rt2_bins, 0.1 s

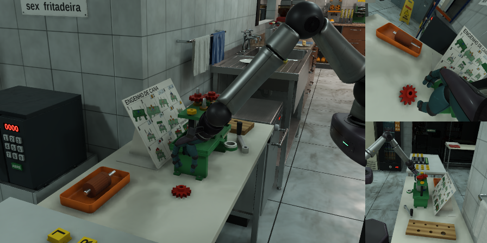R 645 30 838, 0 0 -100, 81 -59 0, 43, tips 15 18 125, 24 76 125, 6 76 126, -10 41 66, -22 39 60. Base. Camera 613 1075 1380, 4 -94 -34, -100 -5 1

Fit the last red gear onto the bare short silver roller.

0 130 130 122 128 128 128 140 128 128 128 128 128 128 128 128 128 128 128 128 128 128 128 128 128 128
